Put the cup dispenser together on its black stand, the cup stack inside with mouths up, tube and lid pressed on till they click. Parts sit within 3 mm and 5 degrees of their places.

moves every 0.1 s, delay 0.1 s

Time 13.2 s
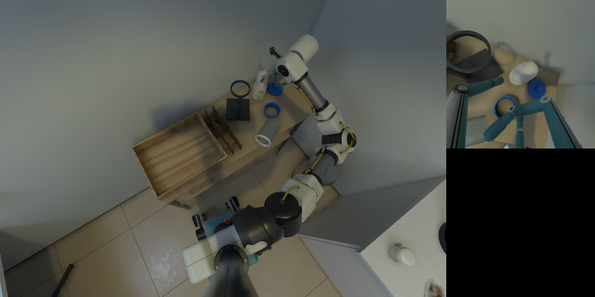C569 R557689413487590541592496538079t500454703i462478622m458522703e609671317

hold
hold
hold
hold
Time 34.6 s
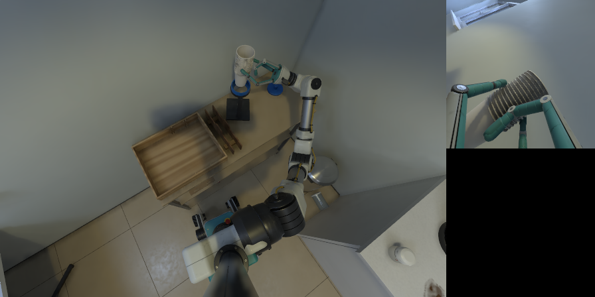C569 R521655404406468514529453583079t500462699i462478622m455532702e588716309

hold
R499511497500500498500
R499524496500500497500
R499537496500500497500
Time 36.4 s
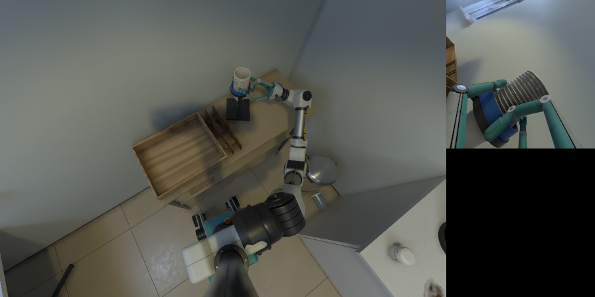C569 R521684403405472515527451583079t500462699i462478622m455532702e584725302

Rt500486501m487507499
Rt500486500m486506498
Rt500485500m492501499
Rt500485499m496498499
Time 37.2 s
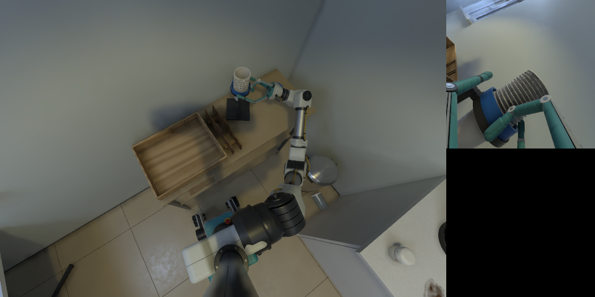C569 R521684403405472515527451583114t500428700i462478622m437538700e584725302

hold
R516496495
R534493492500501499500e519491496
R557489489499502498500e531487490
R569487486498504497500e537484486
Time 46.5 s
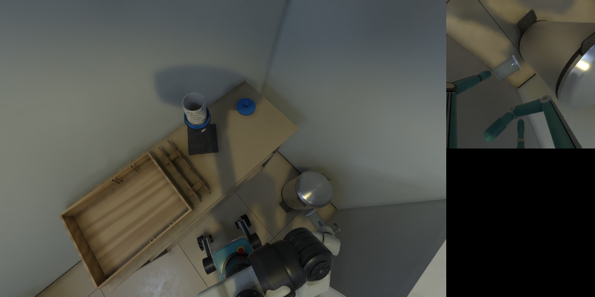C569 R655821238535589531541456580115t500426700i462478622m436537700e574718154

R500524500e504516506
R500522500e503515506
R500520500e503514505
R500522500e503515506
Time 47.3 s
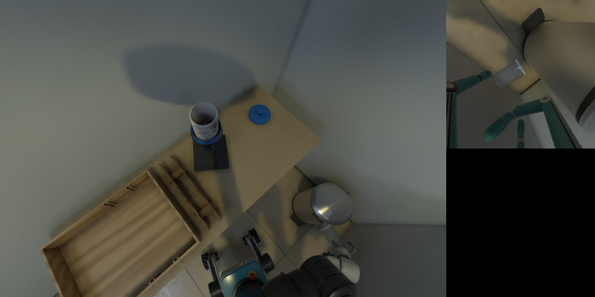C569 R666815214535589531541456580115t500426700i462478622m436537700e586705132

R499523502e505514507
R499519502501500501500e505511505
R499513502e506507504
R498508502502500501500e505504503
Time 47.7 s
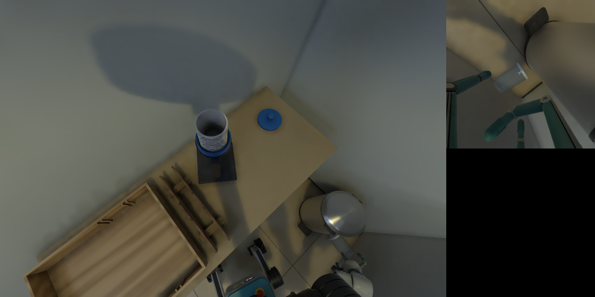C569 R672808198534589531542456579115t500426700i462478622m436537700e595695119

Re504500501
R499500500
hold
hold
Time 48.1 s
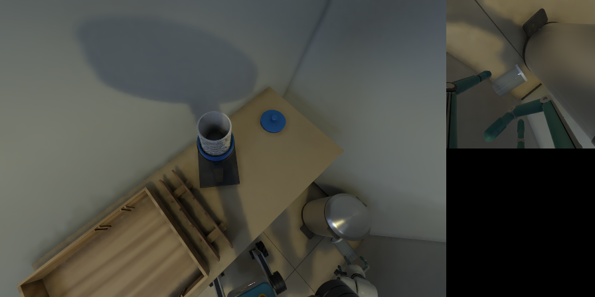C569 R673808198534588533542455579115t500426700i462478622m436537700e596694117

hold
R505509502
R510521505499500500500
R517533508499499499500
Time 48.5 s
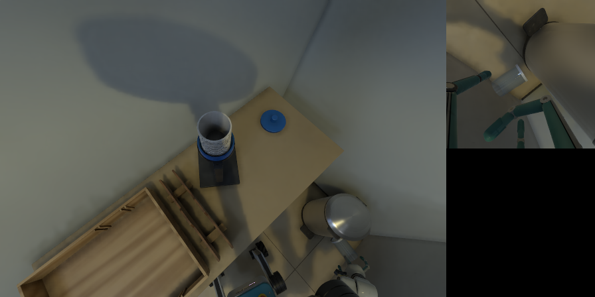C569 R674811199534588532542455579115t500426700i462478622m436537700e597696119

R522539509498499499500
R526542508497499499500
R527543509497499499500
R527543508497499499500
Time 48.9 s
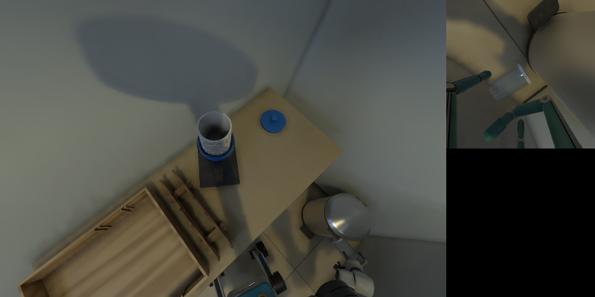C569 R682825201534589531540457581115t500426700i462478622m436537700e604704130

R526543509497499499500
R524544510
R522544512
R519542512499500500500
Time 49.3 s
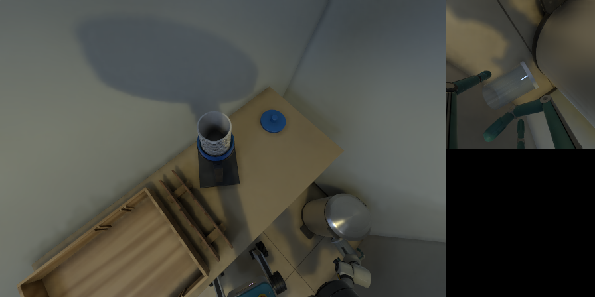C569 R690841205534589529539458582115t500426700i462478622m436537700e612712145

R517537512
R512529509
R509521506
R506515504
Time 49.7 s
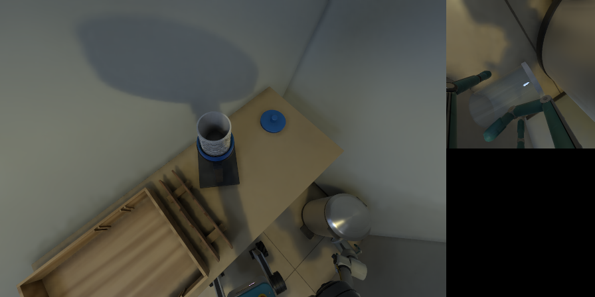C569 R695852208534590529539459582115t500426700i462478622m436537700e617717160

R505511504
hold
R501502501
hold
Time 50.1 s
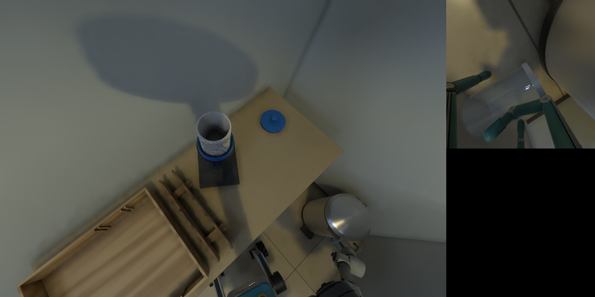C569 R696855209534590528539459582115t500426700i462478622m436537700e619718165

hold
hold
Rt500523501m519488501
Rt500527502m523486502
Rt500527501m523486501
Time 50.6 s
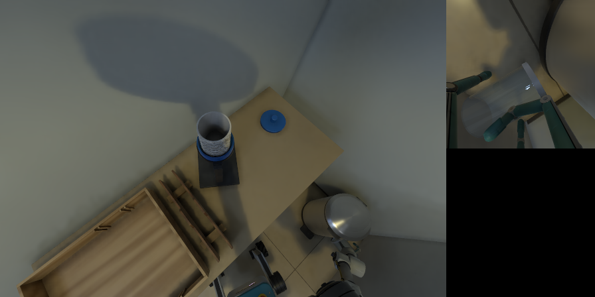C569 R697856209534590528539459582108t500432700i462478622m441535700e619718166

Rt500526498m520488498
Rt500526497m521484498
Rt500526497
Rt500526496
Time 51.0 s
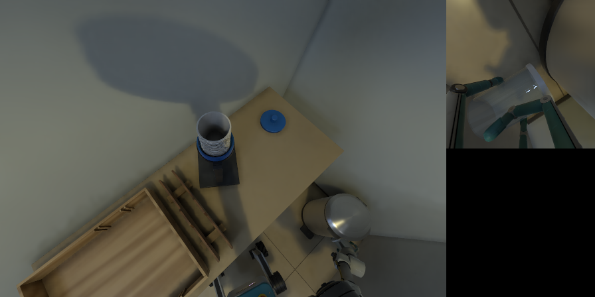C569 R696856209534590528539459582085t500453701i462478622m456535701e619718166

Rt500526496
Rt500526496
Rt500526495
hold
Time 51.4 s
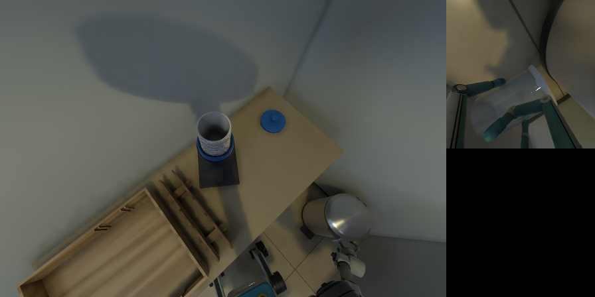C569 R696856209534590528539459582084t500458701i462478622m455539701e619718166

hold
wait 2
R500497500
hold
hold
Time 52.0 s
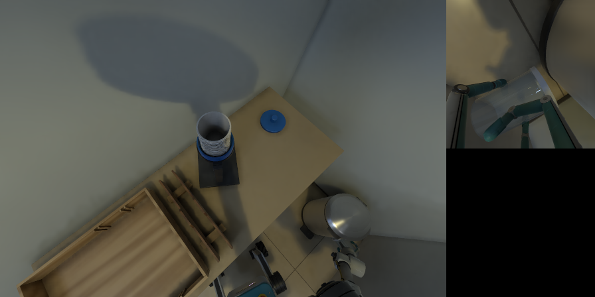C569 R697855209534590528539459582084t500461700i462478622m453540701e619718165

hold
R493489497
R486478494
R478464488
R474453486
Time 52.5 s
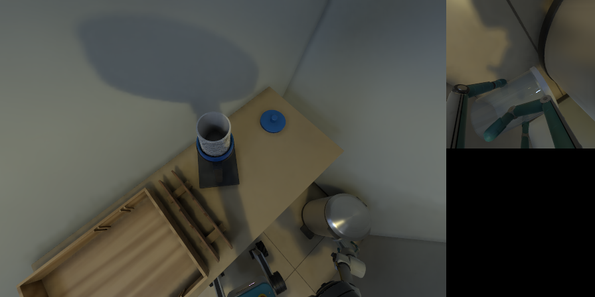C569 R694852208534590528539460583084t500461700i462478622m453540701e615716155

R470447483
R469444482
R467444482
R467444482e471471451
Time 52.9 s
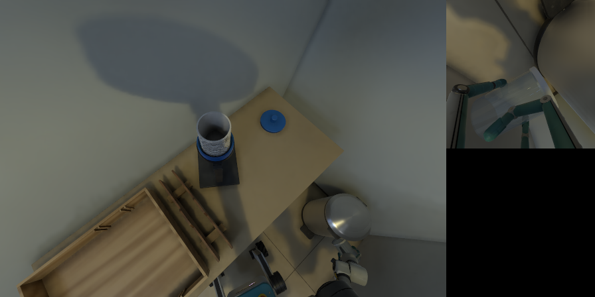C569 R684834202534590527539460583084t500461700i462478622m453540701e605708134

R467444483e472470456
R468446483e473470461
R472452485
R477461487
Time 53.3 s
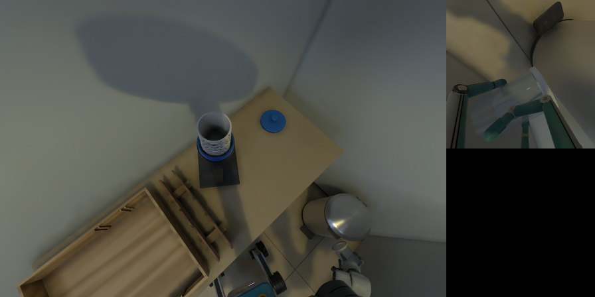C569 R673816196534590528539459583084t500461700i462478622m453540701e595698120

R486475492
R493488496
R498496499
hold
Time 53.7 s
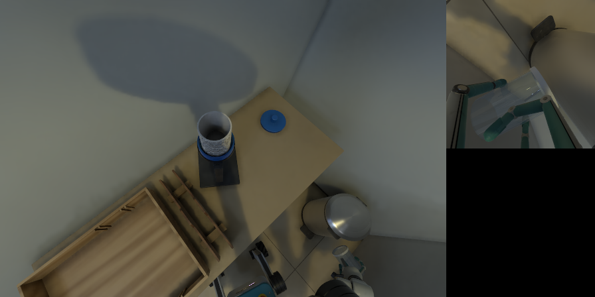C569 R668808194534590528539459582084t500461700i462478622m453540701e592693116

hold
hold
hold
R500500499
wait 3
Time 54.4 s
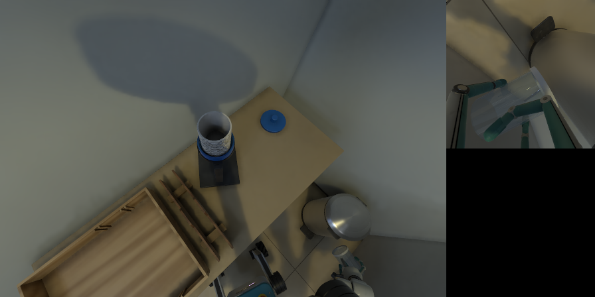C569 R668808194534590528539459582084t500461700i462478622m453540701e592693116

hold
R499497501
R499493501e503496499
R499487502501500500500e505491497
R499481502e506486495
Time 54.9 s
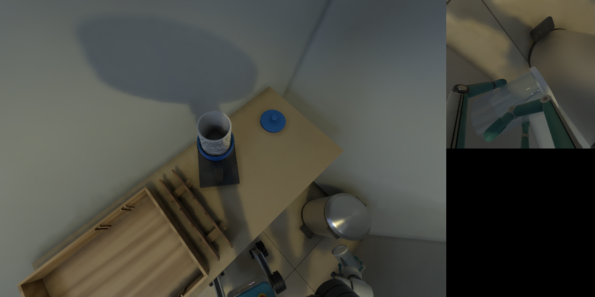C569 R667809197534590528539459582084t500461700i462478622m453540701e591694118

R499476501e505483493
R499470501e505481492
R499468501e505480491
R499471500e505481492
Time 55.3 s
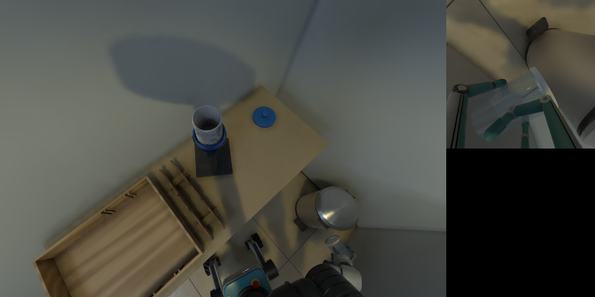C569 R661812209534589529539458582084t500461700i462478622m453540701e587701127

R499473500501500500500e504482493
R500473500e504482494
R500470499e504481493
R500471500e504482494
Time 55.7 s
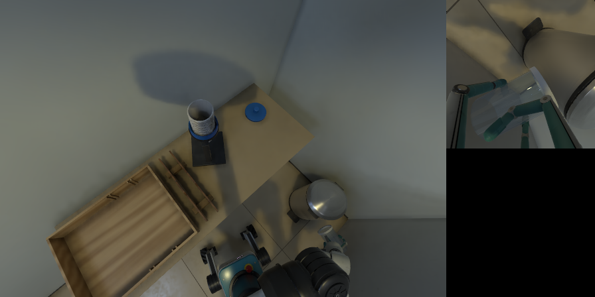C569 R654817225534589530539458582084t500461700i462478622m453540701e581707140

R500471500e504482494
R500473499e504483495
R500472499e504482494
R500475499e503484496
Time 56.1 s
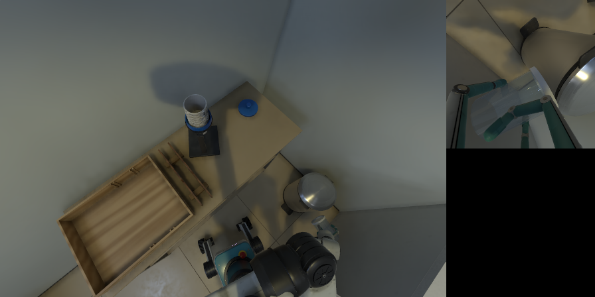C569 R649819237534589530539458582084t500461700i462478622m453540701e576713150

R500473499e503483496
R500472499e503482496
R500470499e504480495
R500471499e504480496
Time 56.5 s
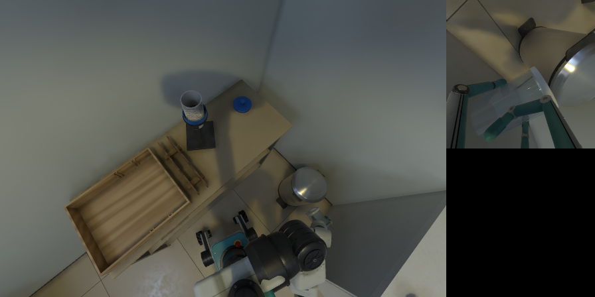C569 R642821252534589530539458582084t500461700i462478622m453540701e571718162

R500471498499500500500e504480496
R500471499e503480496
R500471498e503480496
R500472498e503480496
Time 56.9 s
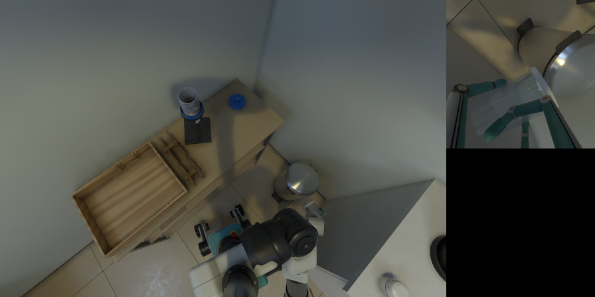C569 R637823263534590529539459582084t500461700i462478622m453540701e566721172

R500473498e502480497
R500472499e502480498
R500473499e502480498
R500475498e503480499
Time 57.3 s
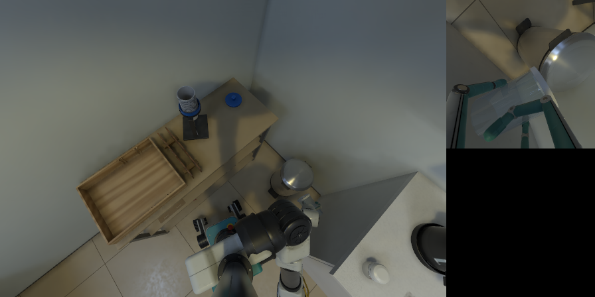C569 R632824273534590529539459582084t500461700i462478622m453540701e561724181

R500479498499500499500e502482500
R500484499e502487501
R500491499e502493501
Re502498501
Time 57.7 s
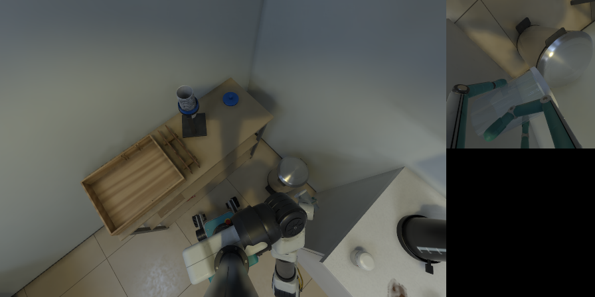C569 R630825279534590528539459583084t500461700i462478622m453540701e559726187

hold
hold
R492489513499503500500
R484481528499505499500
R475470547498508499500
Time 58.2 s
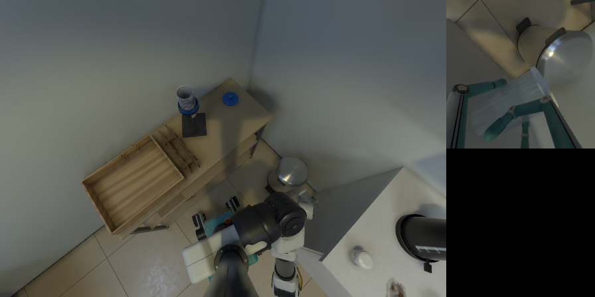C569 R629825279534590528539459582084t500461700i462478622m453540701e558726187

R470464558498510500500
R468458566499510502500
R468456569500510504500
R470455570502507507500
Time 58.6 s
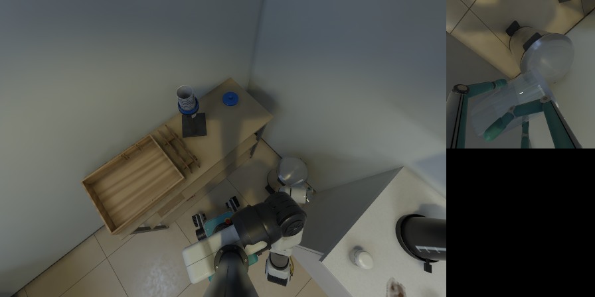C569 R619812300537590522549461578084t500461700i462478622m453540701e554739204

R472455570504505509500
R476455570507501513500
R479455569510498517500
R485454567514494522500
